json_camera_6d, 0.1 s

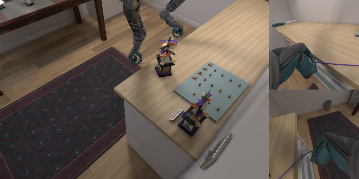R 27 -178 1215, 44 84 32, -90 43 10, 0, tips 18 39 106, 20 49 107, 7 45 63, -11 43 56. L 350 -413 1360, 13 89 44, -97 21 -14, 0, tips 17 -39 105, 20 -48 107, 7 -45 63, -10 -43 56. Base. Camera 1612, 1 -62 -79
{"right": {"position": [0.027, -0.178, 1.215], "rotation": [0.049, 0.330, -0.943, -0.896, 0.432, 0.105], "gripper": 0.000, "thumb": [0.018, 0.039, 0.106], "index": [0.020, 0.049, 0.107], "middle": [0.007, 0.045, 0.063], "ring": [-0.011, 0.043, 0.056]}, "left": {"position": [0.350, -0.413, 1.360], "rotation": [0.218, 0.412, -0.885, -0.968, 0.208, -0.142], "gripper": 0.000, "thumb": [0.017, -0.039, 0.105], "index": [0.020, -0.048, 0.107], "middle": [0.007, -0.045, 0.063], "ring": [-0.010, -0.043, 0.056]}, "base": [0.000, 0.000, 0.000]}

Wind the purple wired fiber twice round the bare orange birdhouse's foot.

{"right": {"position": [0.018, -0.161, 1.196], "rotation": [0.205, 0.260, -0.943, -0.860, 0.508, -0.047], "gripper": 0.000, "thumb": [0.019, 0.047, 0.102], "index": [0.022, 0.041, 0.101], "middle": [0.007, 0.045, 0.063], "ring": [-0.011, 0.043, 0.056]}, "left": {"position": [0.361, -0.413, 1.352], "rotation": [0.161, 0.386, -0.908, -0.972, 0.222, -0.079], "gripper": 0.000, "thumb": [0.018, -0.047, 0.101], "index": [0.021, -0.041, 0.102], "middle": [0.007, -0.045, 0.063], "ring": [-0.010, -0.043, 0.056]}, "base": [0.000, 0.000, 0.000]}
